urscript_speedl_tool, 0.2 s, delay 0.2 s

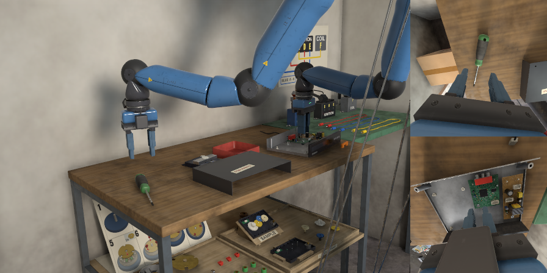R 367 361 1507, 0 100 0, 67 0 74, 20. L -193 305 1081, 0 100 0, 94 0 33, 48. Base. Camera 427, -1 24 97, 100 4 0

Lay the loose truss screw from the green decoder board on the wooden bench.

speedl(in_tool([-0.003, 0.003, 0.063, 0.00, 0.00, 0.00]), a=5) # right
rq_move(201) # right
speedl(in_tool([0.000, 0.000, 0.000, 0.00, 0.00, 0.00]), a=5) # left
rq_move(124) # left
set_base([0.000, 0.000, 0.00])
